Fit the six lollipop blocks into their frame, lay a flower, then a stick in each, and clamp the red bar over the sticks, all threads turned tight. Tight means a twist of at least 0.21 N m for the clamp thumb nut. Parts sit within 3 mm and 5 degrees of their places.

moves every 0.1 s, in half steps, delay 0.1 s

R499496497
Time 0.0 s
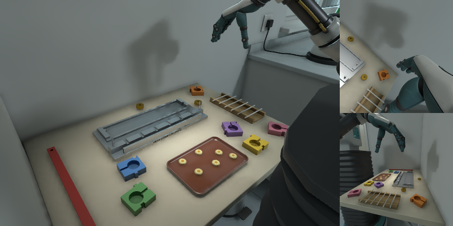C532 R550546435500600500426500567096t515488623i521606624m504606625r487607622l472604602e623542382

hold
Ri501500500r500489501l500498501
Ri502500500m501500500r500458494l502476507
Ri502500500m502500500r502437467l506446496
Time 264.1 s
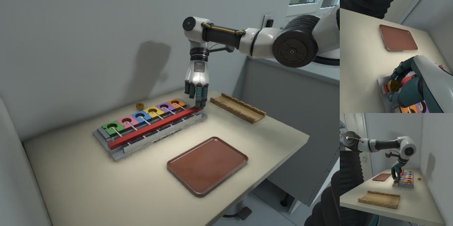C532 R528593416500600500488500401025t515525625i524566626m506566625r490540566l479539560e579532382

R503498498501558502500t501508498i500498499m500499499
R503496498501582502500t502512498i500499499m500499499r500500497l500500498
R503496498500596500500m500499499
R502496496498604501500t502509499i499497500m500497499r500500497l501500497
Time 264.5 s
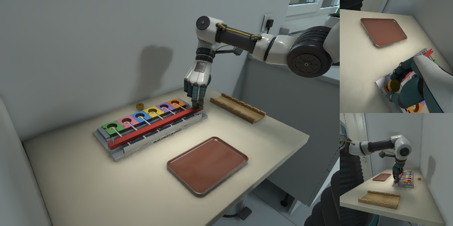C532 R528593416501600501445501416023t514527624i524565625m506566625r490540564l479539559e599542383

R499496496499604503500i499496499m500496499r500500497
R499496496501602502500t503507499l501500497
R499496496501600502500
R501496497501600502500r500501498l500501498
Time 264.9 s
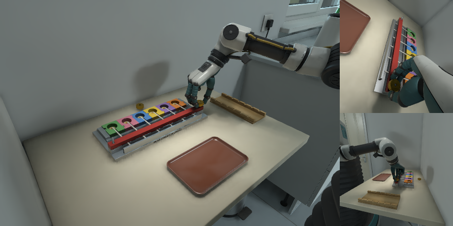C532 R528593415501600500404501474023t513527625i524565625m506566626r490540561l479539555e618548379

R501496497501600502500
R501496497501602502500
R499496498500608500500
R499496498502610499500
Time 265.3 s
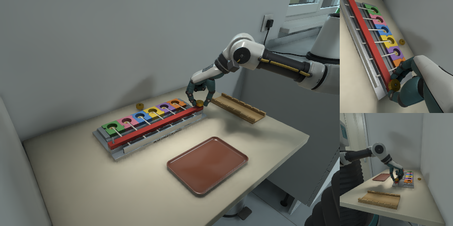C532 R528593415500600499410500543023t514528625i524565625m506567626r490541560l479540554e618557365

R500496500502614499500
R502496499502620499500m500494498r500501499l500501499
R502496499502626499500
R501496497502626496500
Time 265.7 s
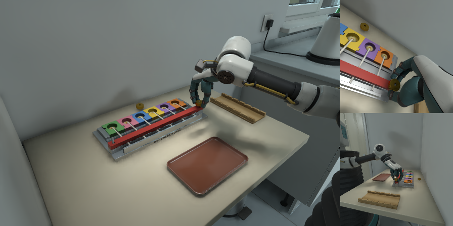C532 R528593415499600499469501595023t515528625i524566625m507566626r490542559l479541553e601561350

R501496497502626496500
R501496497501626497500
R502496499501614497500
R503494498501592497500
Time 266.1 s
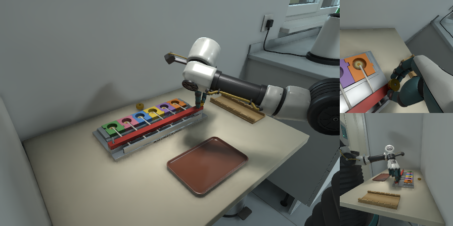C532 R528593416499600500554501584023t516528625i524565625m507566626r490542559l479541553e579553351

R502494496502562499500
R502494496502530499500
hold
hold
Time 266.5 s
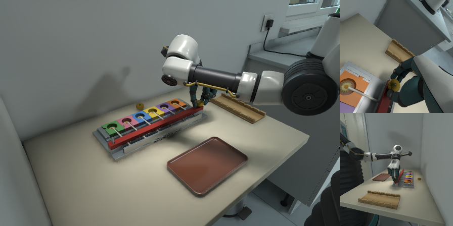C532 R528593416500600500581500559023t516527625i524565625m507565625r490542559l479541553e573548353

hold
R502496499500496500500t500504499i499498499m500498499
R502496499500488500500t499500500i500499500m500501500
R501496497500466500500t500498500i500502500m500502500
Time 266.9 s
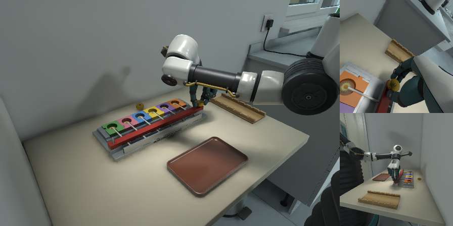C532 R528593416500600500579500562024t516526625i524565625m507565625r490542559l479541553e574548353

R501496497500442500500t500496500i500505500m500505500
R501498497500412500500
R501498497500390500500t500497500r500500501l500500501
R503498498500380500500t500500499r500498503
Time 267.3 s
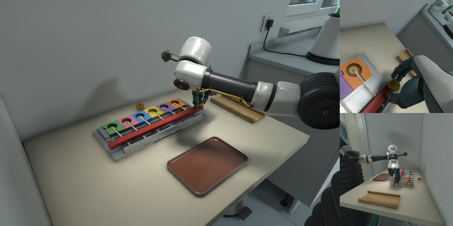C532 R528593416501600500533500594033t516522625i524570625m507570625r490542559l479541553e587557349

R502496499501378502500t499501499r500498503l500499502
R502496499501378502500r500498503
R499496498501378502500r500500502l501498503
R498496497498380501500r500500502l501499503
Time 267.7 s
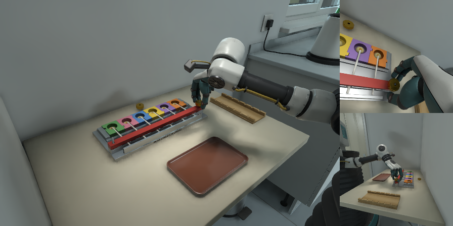C532 R528593416501600500450500587032t515523624i524570625m507570625r490540563l479539556e608561354

R498496497498386501500r500500502l501499503
R501496497498390501500r500500502l500500502
R501496497498396501500
R499494498498398501500r500501501l500500501
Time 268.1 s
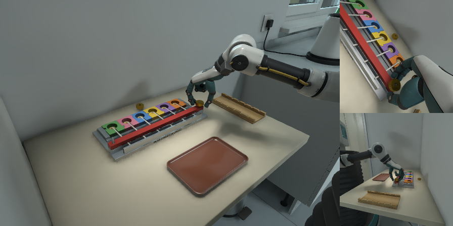C532 R528593415501600501403501526032t515523624i524570625m507570625r490540565l479539559e620554371

R499494498498402501500
R500496500497402499500
R500496500497400499500
R499494498498398501500
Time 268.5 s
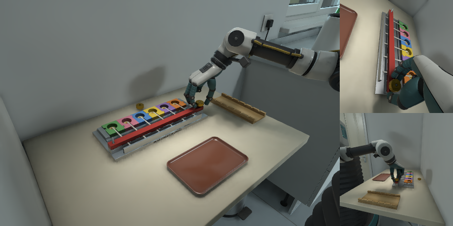C532 R528593415501600501410501457032t515523624i524570625m507570625r490541566l479539559e613546381

R501494497498396501500
R501496497499396498500
R501496497499400498500
R499494496499410498500
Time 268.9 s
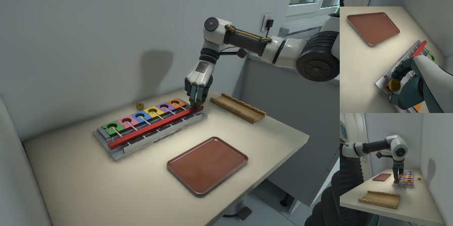C532 R528593416500600501460500408032t515523624i524570625m507570625r490541566l479539559e589538383

R501492494499428498500
R504492495499460498500
R505494497502486499500
hold
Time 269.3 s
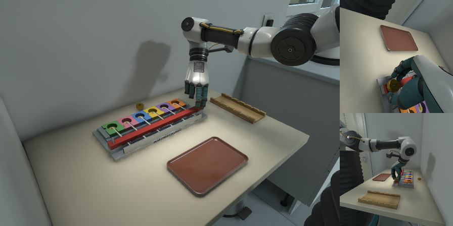C532 R528593415500600500493500400032t515523624i524570625m507570625r490541566l479539559e576530381

hold
R501496497500504500500t500504500i500495500m500495500
R501496497500510500500
R503496498500528500500t500501500i500495500m500495500
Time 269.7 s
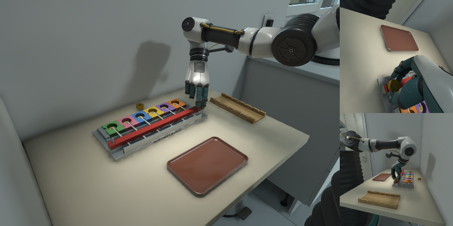C532 R528593416500600500490500401027t515525624i524567625m507567625r490541566l479539559e577531381

R502498496500548500500t500499500i500495500m500495500
R503498498500574500500i500495500m500499500
R503496498500592500500t500503500i499499500m500498499
R503496498501602502500t501507499i499499499m499497498r500500498l500501498
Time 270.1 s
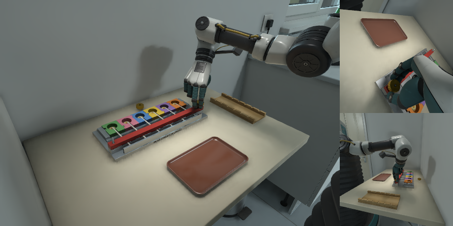C532 R528593415501600500446501416026t515524624i524563626m507566626r490541566l479539559e595540383

R502496499501604502500r500500497
R500496500501604502500i500498499l501500497
R499496498501602502500t500503499r500500497l500500498
R500496500501600502500r500500497l500500498
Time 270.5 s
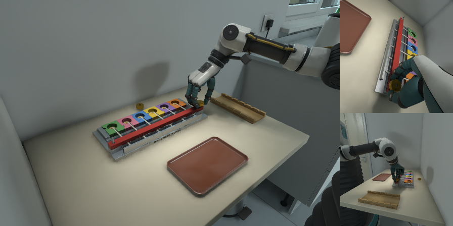C532 R528593415501600500404501473024t515527624i524564625m506567626r490541563l479539556e617547380

R500496500501600502500l500501498
R500496500501602502500r499501498
R500496500503606501500l500501498
R501496502502610499500
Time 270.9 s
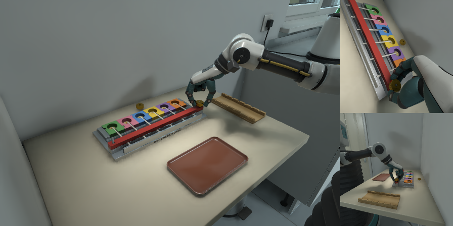C532 R528593415500600499410500543024t516527624i524564625m506567626r490541560l479540554e619556367

R503496501502614499500t499503499r500501499
R503496501502616499500i499497499
R503496501502620499500
R504496499502624499500
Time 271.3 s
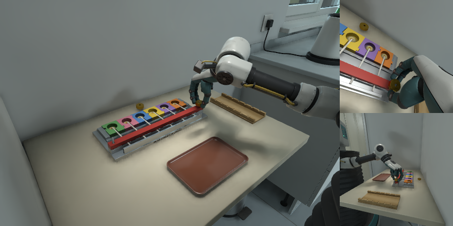C532 R528593416499600499470501595024t516527624i524565625m506566625r490542559l478541553e603561351

R503496498501624497500t498503500
R502496496501624497500
R501496497501618497500i499496499m501497499
R502496496502600499500
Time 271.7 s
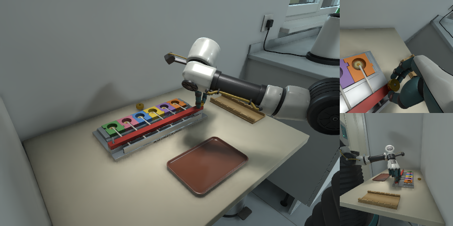C532 R528593416500600500553500585024t514526624i524565625m506565625r490542559l478541553e582554350

R502494496500576500500
R502494496500542500500t502504499
hold
R502496496500502500500
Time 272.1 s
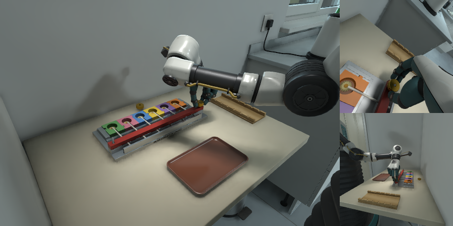C532 R528593416500600500579500561024t514526624i524565625m507565625r490542559l478541553e574548353

hold
Ri499497500m499498500
Rt500503500i499498500m500499500
R501496497500496500500t500501500i500499500
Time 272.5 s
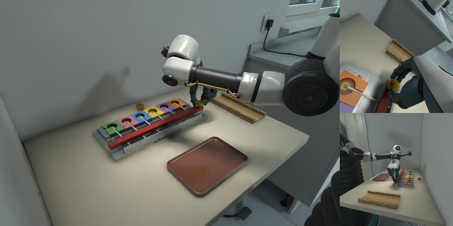C532 R528593416500600500579500561024t515526624i524565626m506565625r490542559l478541553e574548353

R501496497500488500500t500499500i500501500m501501500
R501496497500464500500t500497500i500503500m500503500
R501498497500438500500
R502498499500410500500t500499500
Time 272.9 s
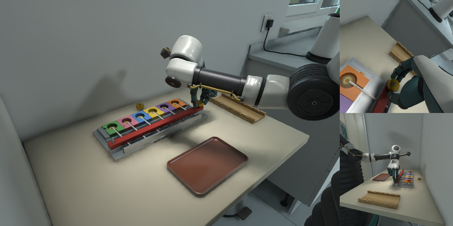C532 R528593415500600500563500578029t515524624i524568626m507568626r490542559l478541553e579552351

R502498499500390500500
R502496499501380502500m500502500r500500501l500500501
R502496499501378502500i500501500r500500502l500500502
R501496497501378502500r500500503l500500503
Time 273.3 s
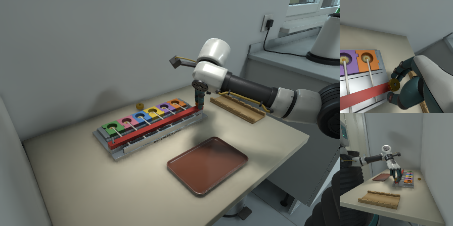C532 R528593416501600500486500599030t515524624i524569626m507569626r490542560l478541554e599561350

R501496497500380500500
R499496498500382500500r500500502
R499496498498388501500r500500502l500500502
R499496498498392501500r500500502
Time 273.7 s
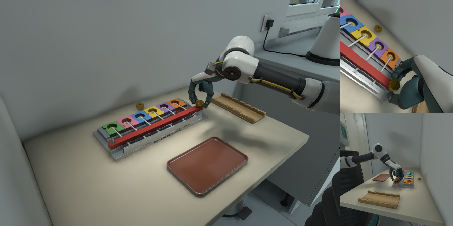C532 R528593415501600501418501557031t515524624i524569626m507570626r490542563l478541557e617558363

R501496497498398501500
R501496497498400501500r500499501
R499494498498400501500r500499501l501499501
R500494500497402499500
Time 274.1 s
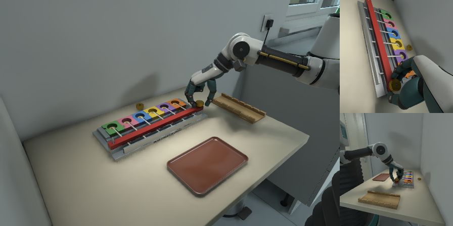C532 R528593415501600501401501488031t515524624i524569626m507570626r490541565l478540558e619549378

R500496500497400499500r500499501
R500496500497396499500l500499501
R499494498498394501500
R499494498500394500500
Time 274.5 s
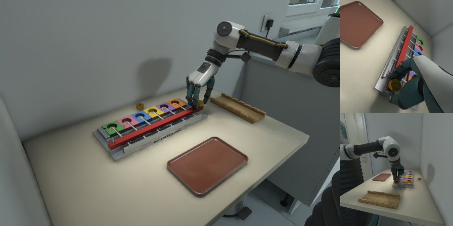C532 R528593416500600501433501426031t515524624i524569626m507570626r490540566l478539559e601542383

R501496497499400498500
R501494494499414498500
R503492493499436498500
R504494495501466497500
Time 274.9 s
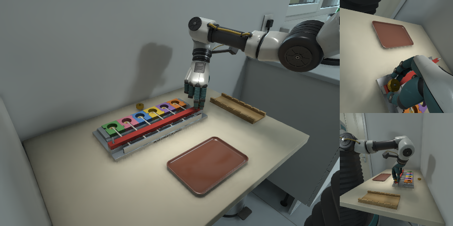C532 R528593415499600500487500401031t515523624i524569626m507570626r490540566l478539560e578532382

hold
hold
hold
hold
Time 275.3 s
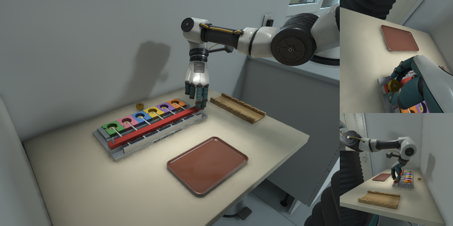C532 R528593415500600500492500400031t515523624i524569626m507570626r490540566l478539560e576530381

R502494496500504500500t500505500i500494500m499495500
R502496496500510500500m499494500
R503496498501528502500t501500500i500493500m500494500
R501496497501548502500t501499500i500498500m500494500
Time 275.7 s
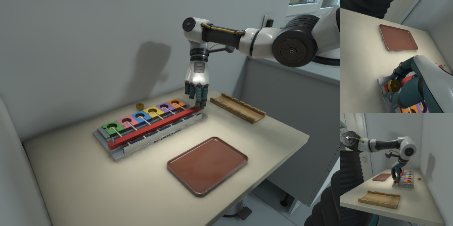C532 R528593415500600500484500401025t514524625i524564626m506565626r490540566l478539560e580533382

R503498498500574500500t501506499i499497499m500498499
R502496499500592500500t501509498i499496498m500497498r500500497l501501498
R504496499500602500500
R502496499501602502500t501506499m500496498r500500497l501501497
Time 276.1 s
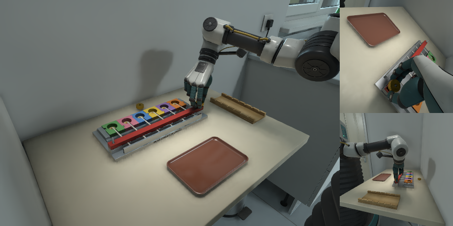C532 R528593415501600500431501427023t514526624i524564625m506566626r490540564l479539558e601543383

R501496497501602502500i499496499r500500497
R501496497501602502500t502505499l500500498
R502496499501602502500r500501498l500500498
R502496499501602502500
